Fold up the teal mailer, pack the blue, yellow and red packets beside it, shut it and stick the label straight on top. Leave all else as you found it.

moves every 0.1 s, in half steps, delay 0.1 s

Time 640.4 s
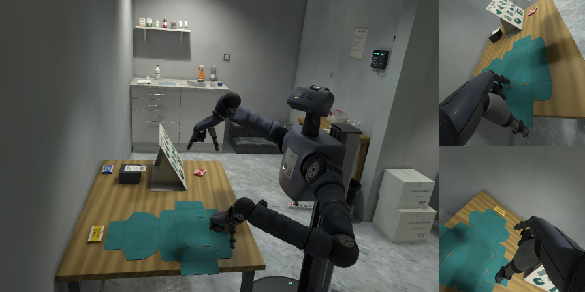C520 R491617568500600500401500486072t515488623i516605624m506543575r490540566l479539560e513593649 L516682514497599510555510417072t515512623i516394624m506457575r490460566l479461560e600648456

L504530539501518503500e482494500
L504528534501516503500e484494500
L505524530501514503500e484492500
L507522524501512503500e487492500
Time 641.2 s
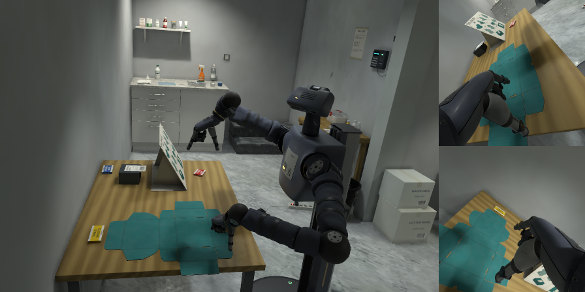C520 R491616568500600500401500486072t515488623i516605624m506543575r490540566l479539560e513593649 L518692526496599511536512408072t515512623i516394624m506457575r490460566l479461560e593645456

L504508509500504500500e496498500
L502504505e496496500
L501502503
hold
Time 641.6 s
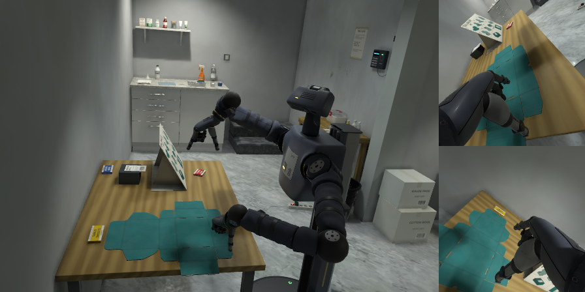C520 R491617568500600500401500486072t515488623i516605624m506543575r490540566l479539560e513593649 L519694528496599511534512407072t515512623i516394624m506457575r490460566l479461560e592645456

L500500500500502500500
hold
hold
hold
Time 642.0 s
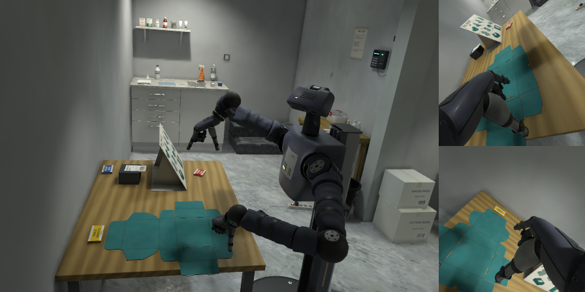C520 R491617568500600500401500486072t515488623i516605624m506543575r490540566l479539560e513593649 L519694528496599511533512406072t515512623i516394624m506457575r490460566l479461560e592645456

R504504497499500497500
R508510493495498493500
R514520487491496486500e495514504
R521528482488496480500e496514507
R531532476483496473500e494518506
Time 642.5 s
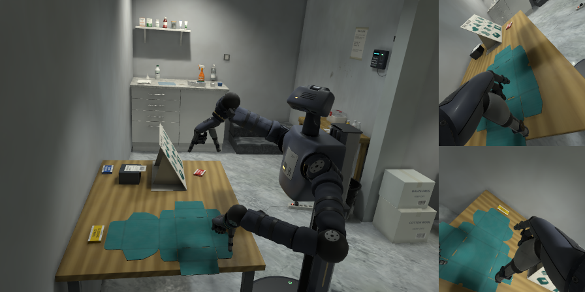C520 R493619567505600497401505484072t515488623i516605624m506543575r490540566l479539560e513595650 L519694528496599511533512407072t515512623i516394624m506457575r490460566l479461560e592645456

R540534472479496466500e492524507
R547536466476498460500e491530509
R556536464473498454500e491536509
R565532462470500446500e491540513
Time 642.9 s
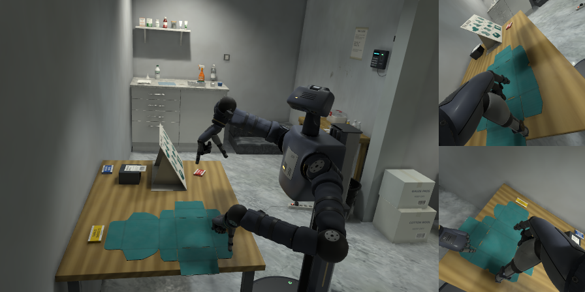C520 R502626560529594483405525480072t515488623i516605624m506543575r490540566l479539560e511600651 L519694528496599511533512407072t515512623i516394624m506457575r490460566l479461560e592645456

R573522462467504439500e491544513
R577508462466508432500e492548516
R576494463466510423500e492552514
R571480465468514415500e494556515
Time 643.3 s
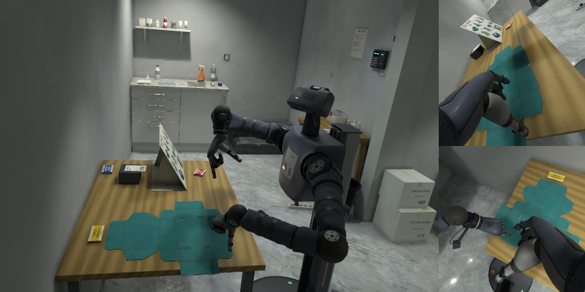C520 R518630551564567463423558472072t515488623i516605624m506543575r490540566l479539560e509609653 L519694528496599511533512407072t515512623i516394624m506457575r490460566l479461560e592645456

R562466469470520407500e496562516
R546452473473524402500e500562518
R526442477477526395500e501562519
R500436482480528389500e504564518
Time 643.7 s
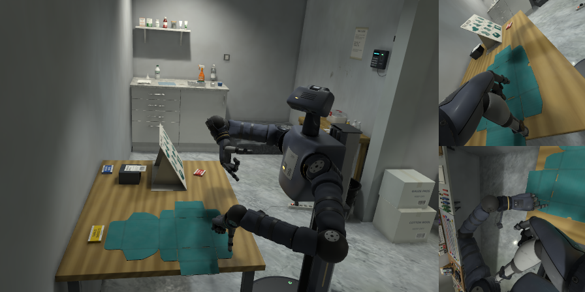C520 R532621543582506444469588464072t515488623i516605624m506543575r490540566l479539560e508621657 L519694528496599511533512407072t515512623i516394624m506457575r490460566l479461560e592645456

R473438483484532385500e507564517
R443446488490534379500e510560524
R418462493496536376500e512554524
R398490496501538374500e514554521
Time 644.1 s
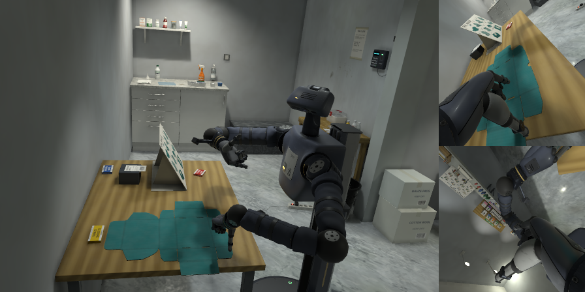C520 R526605539544442431534582453072t515488623i516605624m506543575r490540566l479539560e510633661 L519694528496599511533512407072t515512623i516394624m506457575r490460566l479461560e592645456

R385522500506538374500e516552522
R384558504510538374500e517548523
R391590510516536377500
R407614516518534381500
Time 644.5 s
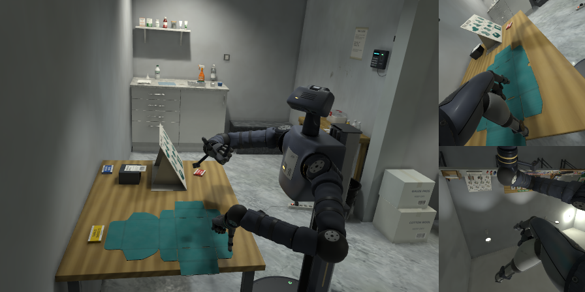C520 R499609539464442427573531439072t515488623i516605624m506543575r490540566l479539560e513643666 L519694528496599511533512407072t515512623i516394624m506457575r490460566l479461560e592645456

R429632523523532385500
R453642529524530391500e515528519
R478642533527528399500e515528515
R501640537528526404500e514524512
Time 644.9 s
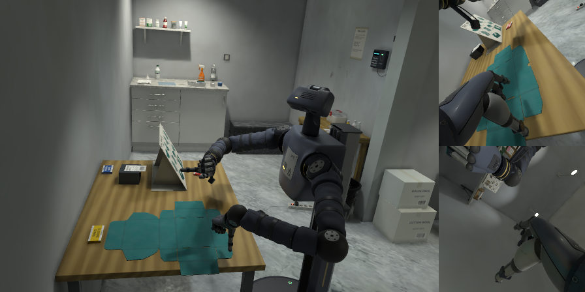C520 R482638544423505437561481423072t515488623i516605624m506543575r490540566l479539560e516650670 L519694528496599511533512407072t515512623i516394624m506457575r490460566l479461560e592645456

R521630541531524412500e511516513
R537622545532520419500e511516513
R550610547531518424500e510514510
R559596547530516430500e509510509
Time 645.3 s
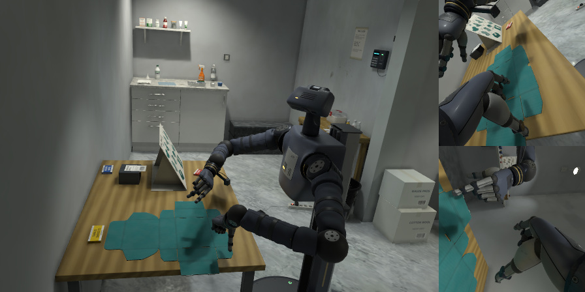C520 R486669553437565458529469409072t515488623i516605624m506543575r490540566l479539560e519655673 L519694528496599511533512407072t515512623i516394624m506457575r490460566l479461560e592645456

R564580546530512439500e507508508
R564566546528510447500e506508506
R562554542527508453500e506508506
R554542538523506460500e504506505
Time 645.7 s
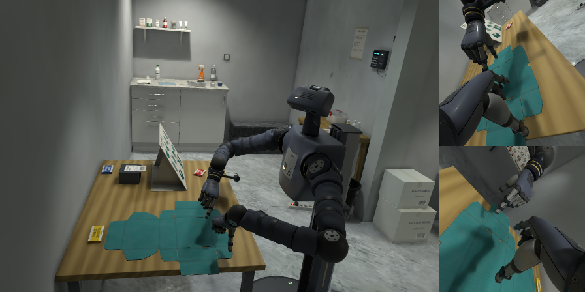C520 R500688564472594480507481402072t515488623i516605624m506543575r490540566l479539560e521658675 L519694528496599511533512407072t515512623i516394624m506457575r490460566l479461560e592645456

R547530532520504467500e504506505
R538522527516504474500
R528514520511502483500
R517508511507502490500
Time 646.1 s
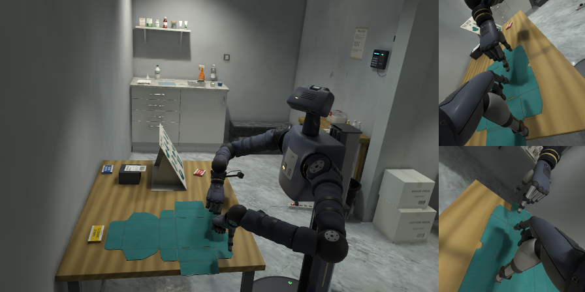C520 R511696571495600495500495400072t515488623i516605624m506543575r490540566l479539560e522659676 L519694528496599511533512407072t515512623i516394624m506457575r490460566l479461560e592645456

R507504504
R502500501501500498500
R500500500
hold
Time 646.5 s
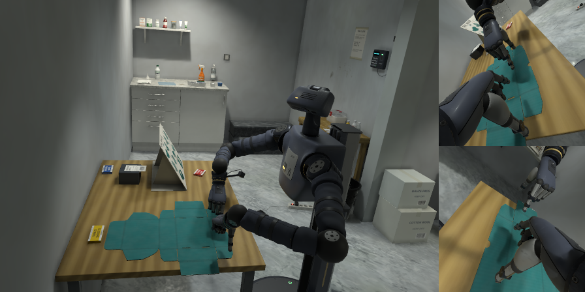C520 R514697573500600498499498400072t515488623i516605624m506543575r490540566l479539560e522659676 L519694528496599511533512407072t515512623i516394624m506457575r490460566l479461560e592645456

Rt500502500i500499500 Lt500498500i500501500
R501516498t500510501i499491501 L501518498t500490501i499509501
R501540498t500512501i500489501 L501540498t500488501i500511501
R500556500t500513499i500485496 L502556501t500487499i500515496
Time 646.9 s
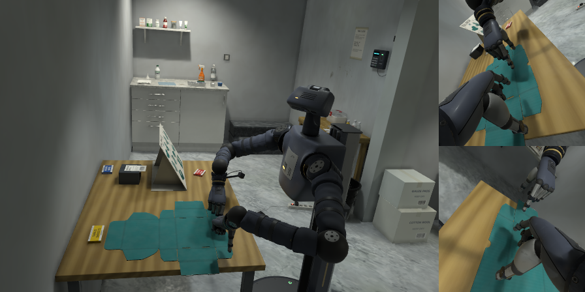C520 R514699573500600498500498400063t515494624i515600625m506543575r490540566l479539560e523659676 L519697528496599511534512407063t515506624i515400625m506457575r490460566l479461560e592645456

R500558500t500512493i500486490 L502558501t500488493i500514490
R500542500t500513486i500485483 L502542501t500487486i500515483
R500518500t501512485i501490487 Lt501488485i501510487
Rt500505491i501497493 L500502500t500495491i501503493
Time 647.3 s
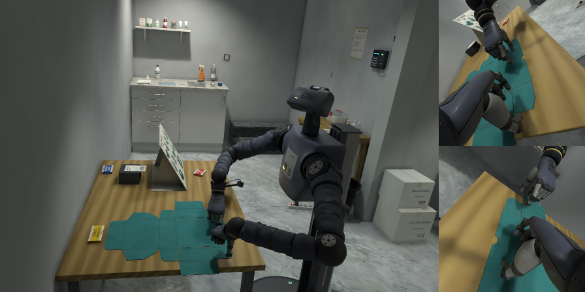C520 R514710573500600498500498400036t515511615i515579612m506543575r490540566l479539560e525664676 L519707528496599512533512407035t515489615i515421612m506457575r490460566l479461560e592649457

Rt500502497i500501500 Lt500498497i500499500
Rt500503497i500499499 Lt500497497i500501499
Ri500498499 Li500502499
Lt500498498
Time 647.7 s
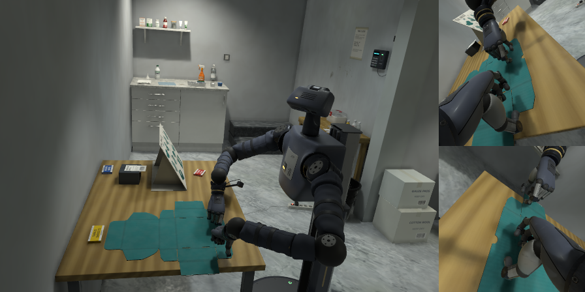C520 R514709573500600498500498400029t516516608i516578608m506543575r490540566l479539560e525664676 L519707528496599511533512407029t516484608i516422608m506457575r490460566l479461560e592649457

hold
hold
R501516498502498501500
R501530498
R502536496500500500500
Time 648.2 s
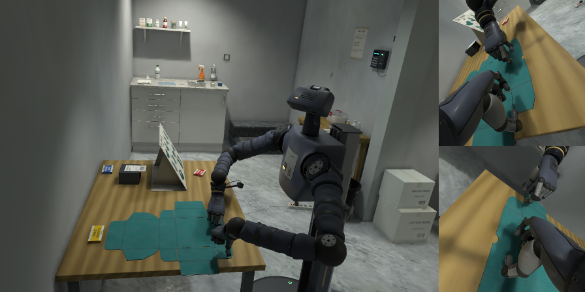C520 R514712573500600499500499400027t516518606i516576607m506543575r490540566l479539560e525665676 L519706528496599511533512407028t516483607i516424607m506457575r490460566l479461560e592649457

R499534497
R501522498
hold
Rt500499500
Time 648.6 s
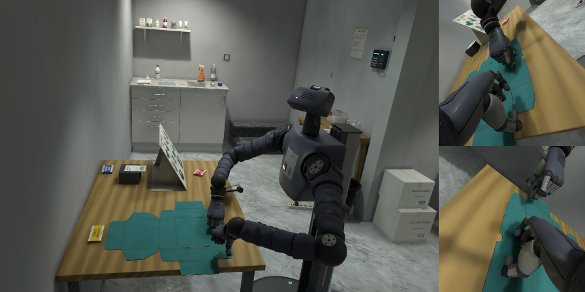C520 R514716572499600498500498400027t516518606i516576607m506543575r490540566l479539560e527667675 L519706528496599511533512406028t516483607i516424607m506457575r490460566l479461560e592649457

hold
L498504499
R500512500t500499501 L498524499
R500514500 L496544498502498501500
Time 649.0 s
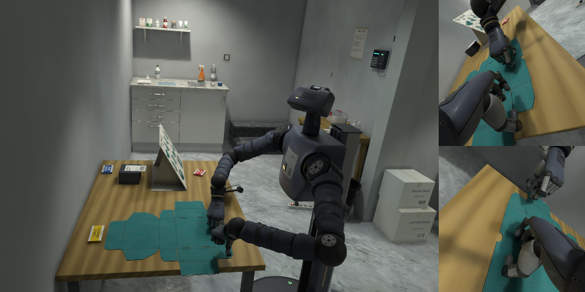C520 R514716572499600499500499400027t516518606i516576607m506543575r490540566l479539560e527667675 L519707528496599511533512406028t516483607i516424607m506457575r490460566l479461560e592649457

L496548498
Ri500501501 L497540501
Rt500498501 L495522509
L495508513
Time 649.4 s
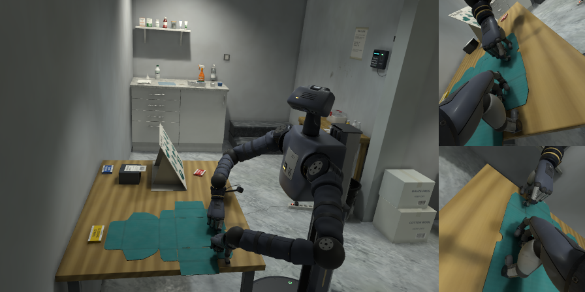C520 R514716572499600499500499400027t516518606i516576607m506543575r490540566l479539560e527667675 L519716528495599512534513407028t516483606i516424607m506457575r490460566l479461560e592653459

L497504510
L498500504
L499494502t501500500
Rt500499500 L499486502500500500500
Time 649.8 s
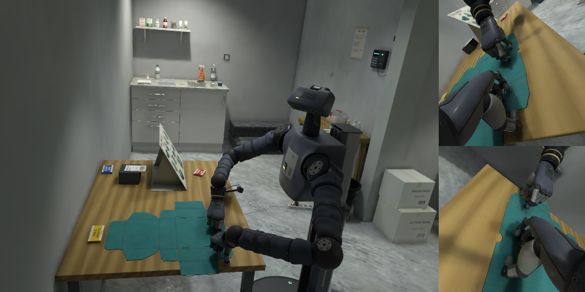C520 R514716572499600499500499400027t516517607i516576607m506543575r490540566l479539560e527667675 L518716530495599512534512407028t516483607i516424607m506457575r490460566l479461560e591654459

L498480504
L497478505
Ri499501501 L496476507
L497478510t501499499
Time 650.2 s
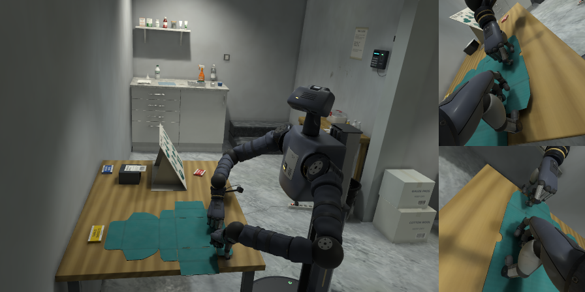C520 R514716572499600499500499400028t516517606i516576607m506543575r490540566l479539560e527667675 L518712530495599511534512407028t516484607i516424607m506457575r490460566l479461560e591653459

L496478512
L497480514t500498499
Ri499502501 L496480516
L495482518
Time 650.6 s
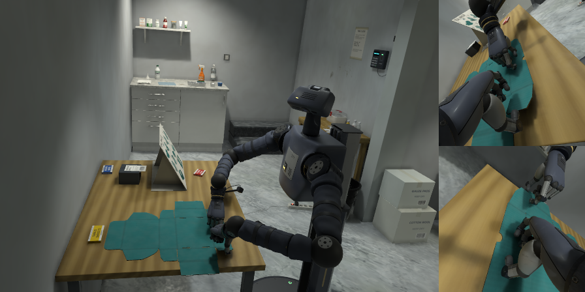C520 R514716572499600499500499400028t516517606i516576608m506543575r490540566l479539560e527667675 L518707532495599511534512407028t516483607i516424607m506457575r490460566l479461560e590652459

L496484520e486494501
L496486516t500498499
L501492489
L505498462
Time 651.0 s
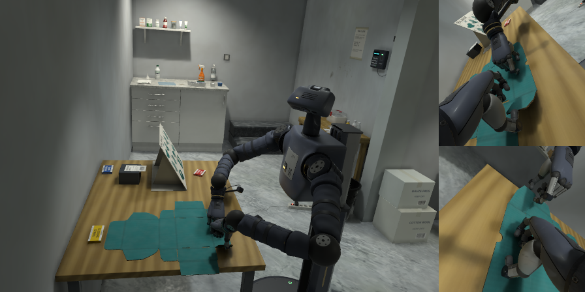C520 R514716572499600498500498400028t516517606i516576608m506543575r490540566l479539560e527667675 L518703534495599511534512407027t516482606i516424607m506457575r490460566l479461560e588650458

R500502500 L505510457
R494488499 L503524472t500501500
R463480494 L500532487
R427476488i500500499 L501532494
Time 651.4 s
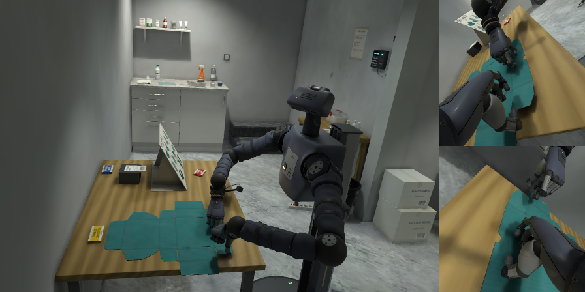C520 R513714572500600499500499400029t516517607i516578608m506543575r490540566l479539560e526667675 L519706527496599512534513407026t516481606i516424607m506457575r490460566l479461560e592648457

R402484484t500501500i500499499 L501534498
R396496483 L499534502t500501500
R411510484i500499500 L497528510
R436518488 L498520517
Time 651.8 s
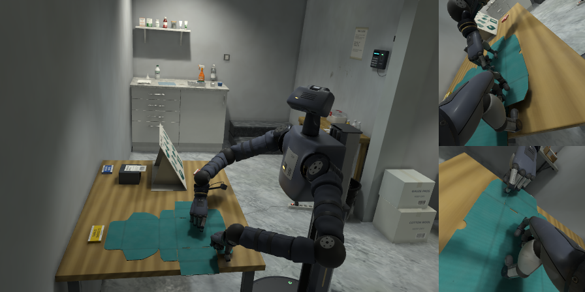C520 R493712568500600499500499400028t516517607i516577608m506543575r490540566l479539560e521663667 L518713527496599512534513407027t516482606i516424607m506457575r490460566l479461560e592651458

R468526496 L498510526
R489526499 L496502532
R500520500 L496482534
L494466533
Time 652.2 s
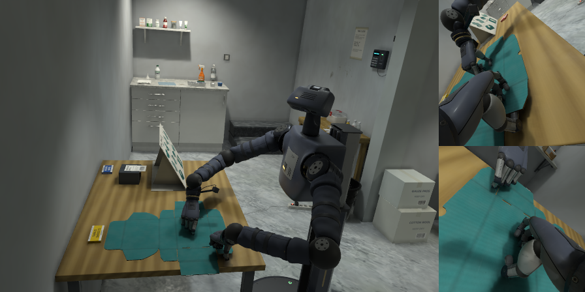C520 R486716567500600498500498400027t516518606i516576608m506543575r490540566l479539560e520664662 L518714533495599512534512407027t516482606i516424607m506457575r490460566l479461560e589654460

L491458534
L489458537
L489464546
Rt499499500 L488476552
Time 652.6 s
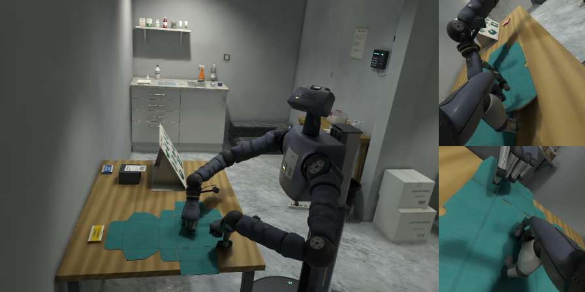C520 R486716567499600498500498400027t516518606i516576607m506543575r490540566l479539560e520664662 L516706541495599511534512407028t516483606i516424607m506457575r490460566l479461560e585654461

L488490557
L488502557
L489516555e463522528
L489528551
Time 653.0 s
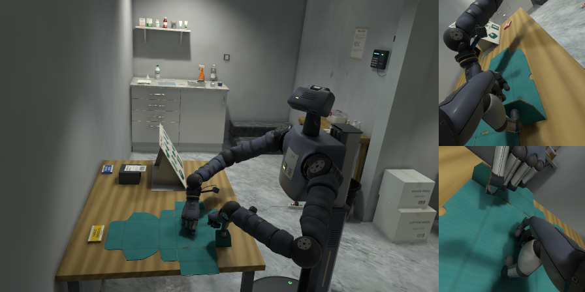C520 R486716567499600499500499400027t516517606i516576607m506543575r490540566l479539560e520664662 L514704553495599512534512407028t516483606i516424607m506457575r490460566l479461560e577658465

L491540543
L493546535
L496540520
L498526508
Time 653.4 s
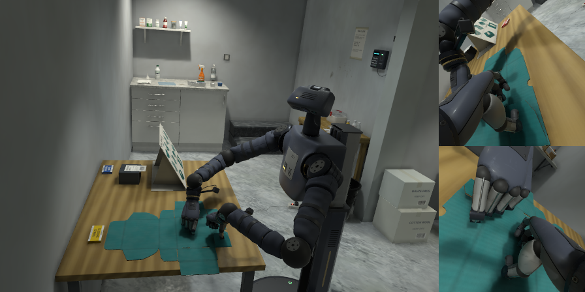C520 R486716567499600499500499400027t516517606i516576607m506543575r490540566l479539560e520664662 L513712561496599511534512407027t516483606i516424607m506457575r490460566l479461560e572664471

L497514501
L497506501
Ri500501501 L497474501
L498434499
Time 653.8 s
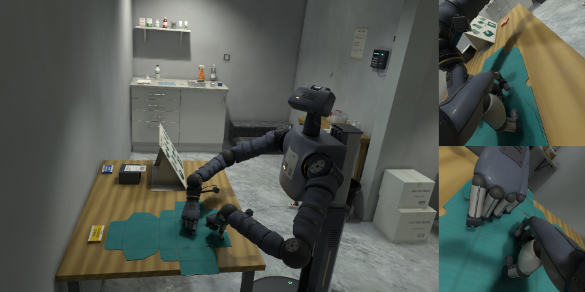C520 R486716567499600499500499400027t516517606i516576607m506543575r490540566l479539560e520664662 L513713562495599511534512407027t516482606i516424607m506457575r490460566l479461560e571665472

L498408492t500501500
R502514501 L500410479
R502502501 L493438444
R496490500 L483470409
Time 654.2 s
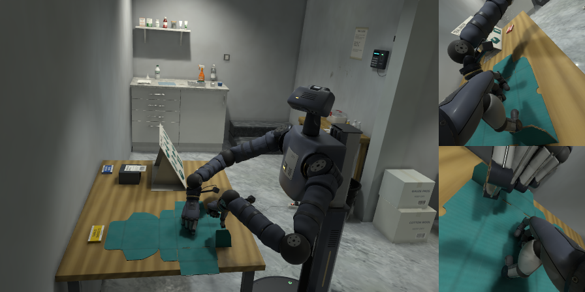C520 R486716567499600498500498400027t516517606i516576608m506543575r490540566l479539560e520664662 L513695559495599512534513407028t516483606i516424607m506457575r490460566l479461560e570659469

R463478494 L468492394
R428474486 L455500401
R403486482t501500500i500499499 L435510413
R396500483 L420518421
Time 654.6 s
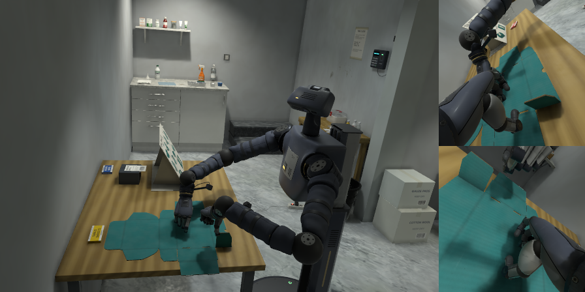C520 R476712566500600499500499400028t516517607i516577608m506543575r490540566l479539560e518661657 L505693538495599512534513407028t516483606i516424607m506457575r490460566l479461560e577653463

R410510486 L412522426e463504519
R433518489 L413522429e455506526
R466526496 L410528448e441510539
R488528501 L402536466e426512554
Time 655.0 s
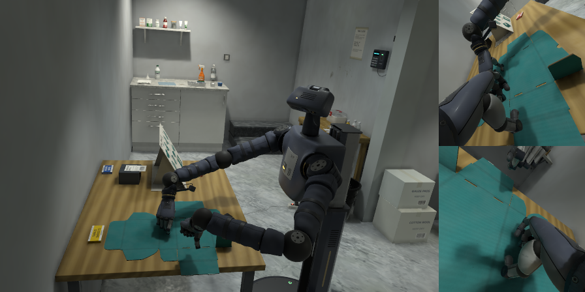C520 R459714562501600498500498400028t516517607i516576607m506543575r490540566l479539560e515657640 L487698522496599512534513407028t516483606i516424607m506457575r490460566l479461560e570654467

R498522504 L396542479e414510568
Rt499500500 L400542483e415504575
L436530488
L475512496
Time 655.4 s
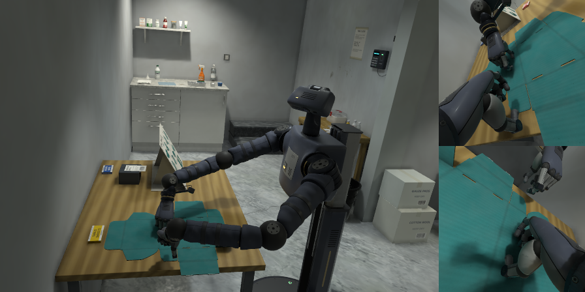C520 R459716562500600498500498400027t517518606i516576607m506543575r490540566l479539560e515657637 L467706518496599512534513407028t516483606i516424607m506457575r490460566l479461560e553656480

L495502497
hold
Ri500501501
Rt498499501
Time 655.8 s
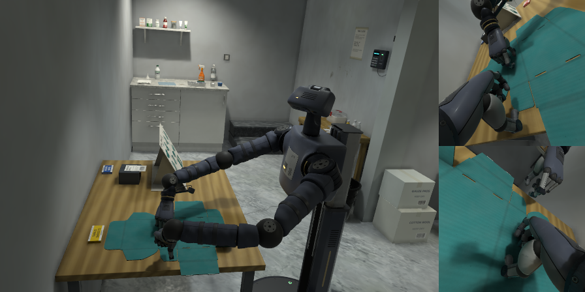C520 R459716562499600499500499400027t517518606i516576607m506543575r490540566l479539560e515657637 L466706518495599512534513407028t516483607i516424607m506457575r490460566l479461560e550656483

hold
L496504498
L496506498
hold
hold
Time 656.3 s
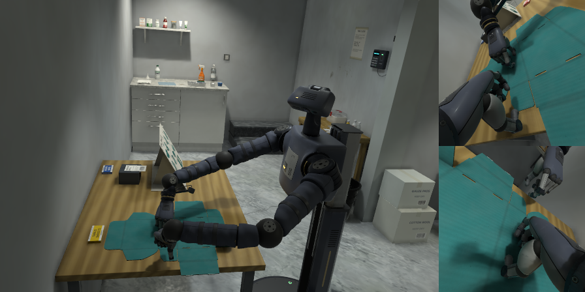C520 R459716562499600498500498400027t517517607i516576608m506543575r490540566l479539560e515657637 L466706518495599512534512407028t516483606i516424607m506457575r490460566l479461560e550656483

Rt497499500
hold
L497516501
L498538504
L498550504501502498500
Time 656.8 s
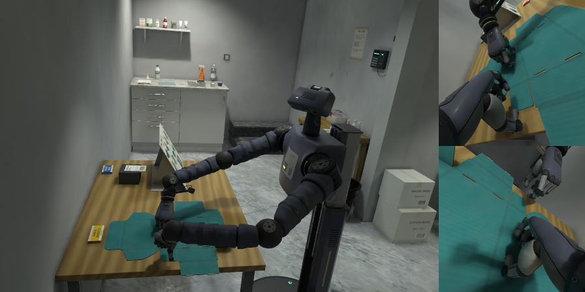C520 R459716562499600498500498400028t516517606i516576608m506543575r490540566l479539560e515657637 L466708518495599512534513407028t516483606i516424607m506457575r490460566l479461560e550656483

Ri499502500 L498546504
L496532507
L496516512
L495506513
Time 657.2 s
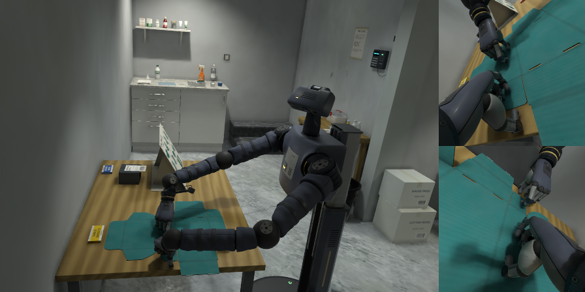C520 R459716562499600498500498400028t516517606i516577607m506543575r490540566l479539560e515657637 L466716519496599512533513407028t516483606i516424607m506457575r490460566l479461560e549659487

L495504509
L496500503t500499500
Ri500500501 L497492501
L496484503
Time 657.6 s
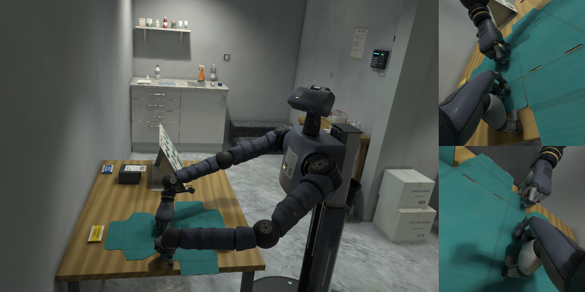C520 R459716562499600499500499400028t516517606i516577607m506543575r490540566l479539560e515657637 L465715520496599512533512407028t516483607i516424607m506457575r490460566l479461560e549659487

L495480504
L496478507
Rt499500500i500500501 L495478509t501500499
L496478512
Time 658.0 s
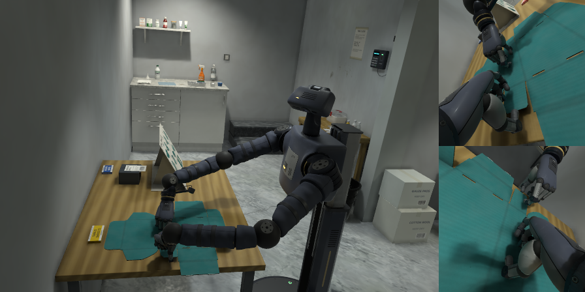C520 R459716562499600498500498400028t516517606i516577608m506543575r490540566l479539560e515657637 L465711521496599512533513407028t516483607i516424607m506457575r490460566l479461560e549658486

L495480513t501499499
Ri499500500 L494482515
L496484516
L495484518
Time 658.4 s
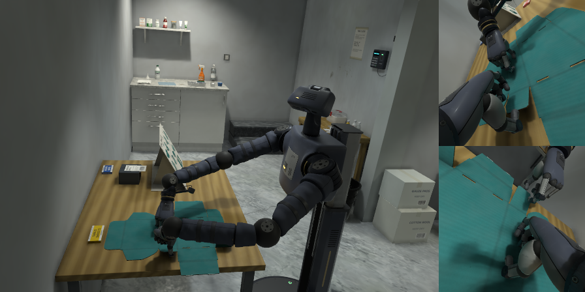C520 R459716562499600498500498400028t516517606i516577608m506543575r490540566l479539560e515657637 L465706523496599512533513407028t516483607i516424607m506457575r490460566l479461560e549657485

L494486520e495488497
L497490505e499488493
Ri499499500 L502496474
R498508504i500499500 L506506455
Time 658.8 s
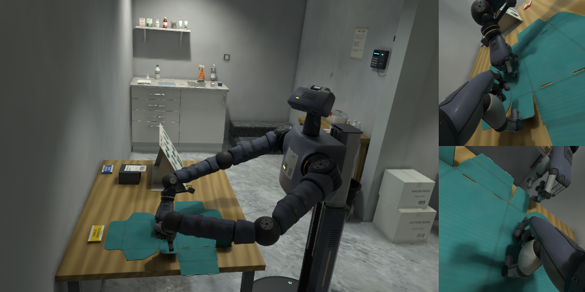C520 R459716562499600498500498400028t516517606i516577607m506543575r490540566l479539560e515657637 L465703525496599512533513406027t517482606i516424607m506457575r490460566l479461560e548655485

R500494504 L504518463t499501500
R517484507 L501530480
R552476512t501500500e500508572 L502532492498500499500
R585482518e507514594 L501530498
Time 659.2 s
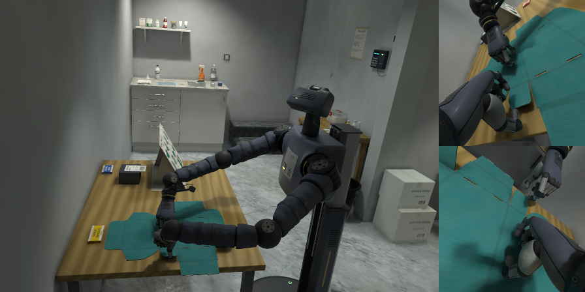C520 R461714563500600499500499400028t515517606i516576607m506543575r490540566l479539560e515657640 L465707518496599512533513407027t516483606i516424607m506457575r490460566l479461560e550656483

R605490520e515516596 L502530501
R602504516 L500530504
R582514512 L499526511
R554522509 L496518520
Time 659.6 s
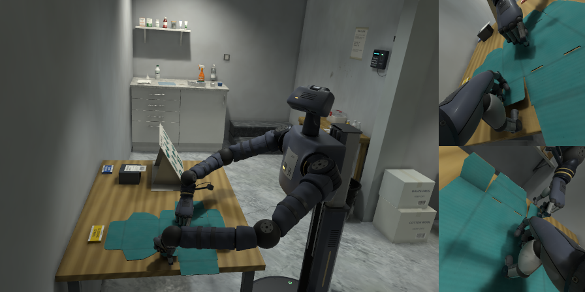C520 R482713567499600499500499400028t516517606i516576607m506543575r490540566l479539560e518660659 L465714518496599512534512407027t516483606i516424607m506457575r490460566l479461560e549658485

R524528506 L495510527
R505526503 L494494533
R498516499 L494476533
L494462533
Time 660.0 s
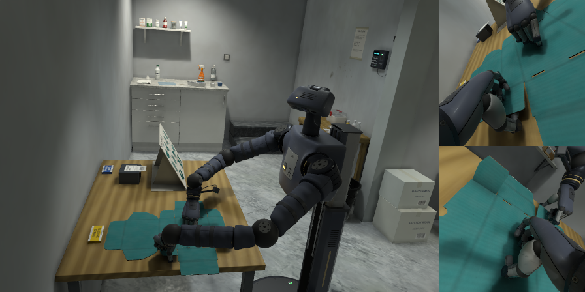C520 R486716568499600498500498400027t516518606i516576607m506543575r490540566l479539560e520663663 L465714525496599511533512407028t516483606i516424607m506457575r490460566l479461560e548659488

L491456534
L490460540
Ri500501500 L489470551
L489482555
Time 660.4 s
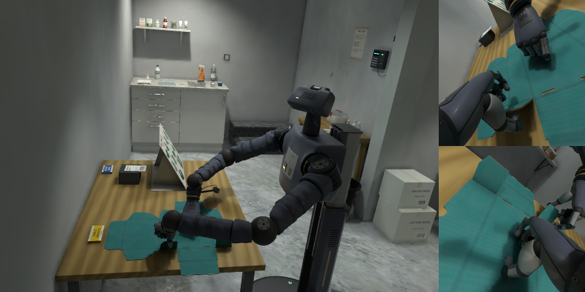C520 R486716568499600499500499400027t516517606i516576607m506543575r490540566l479539560e520663662 L463705533496599511533512407028t516483607i516424607m506457575r490460566l479461560e547657488

L488494557t501500500e482494520
Ri500501501 L488508557
L487522554t501499500
L490536549t500499500
